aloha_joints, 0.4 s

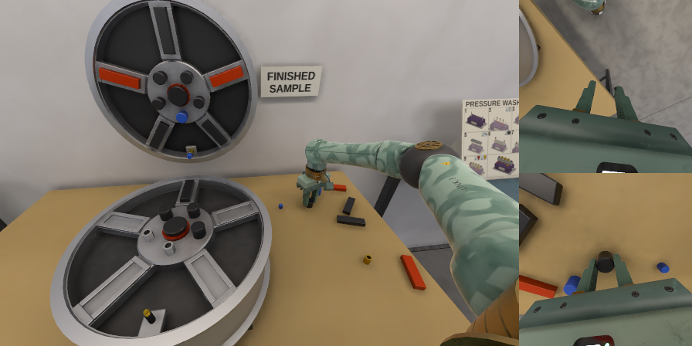R joints 97 57 -107 62 122 -83 30, 563 -501 24, 0 0 -100, 6 100 0, 29. L joints 154 85 -120 117 156 -137 101, 385 423 269, -1 0 -100, -28 96 0, 35. Torso joints 236. Base. Head -32 34. Camera 186 -46 528, 71 -44 -56, -52 -85 0
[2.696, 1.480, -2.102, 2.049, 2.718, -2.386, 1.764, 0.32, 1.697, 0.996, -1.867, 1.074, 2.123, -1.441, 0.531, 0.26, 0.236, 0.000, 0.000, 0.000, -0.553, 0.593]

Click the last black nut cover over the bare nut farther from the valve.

[2.697, 1.480, -2.102, 2.049, 2.719, -2.386, 1.765, 0.32, 1.708, 1.003, -1.866, 1.086, 2.124, -1.453, 0.542, 0.00, 0.236, 0.000, 0.000, 0.000, -0.552, 0.594]
